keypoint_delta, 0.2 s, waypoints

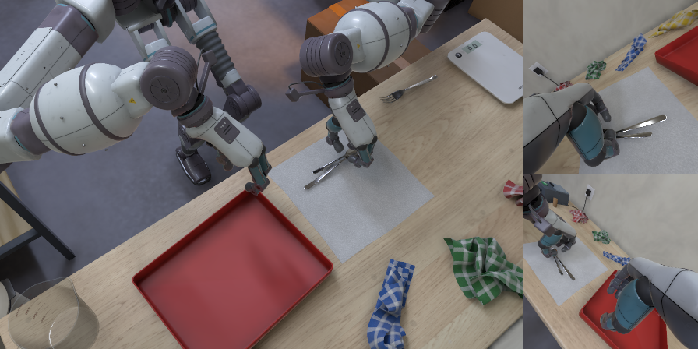R -42 785 461, 0 100 0, 82 0 -57, 44, tips 22 26 153, 30 90 155, 6 90 154. L 196 897 572, 0 100 0, -71 0 70, 8, tips 24 -38 134, 26 -78 136, 8 -54 92. Base. Camera 1790, 0 87 50, 100 0 0

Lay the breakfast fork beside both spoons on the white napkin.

R501499500496501502503501497t500499500i500499500m500500499 L508490510497500503503500496t500500500i500500500m500500500 B501500500
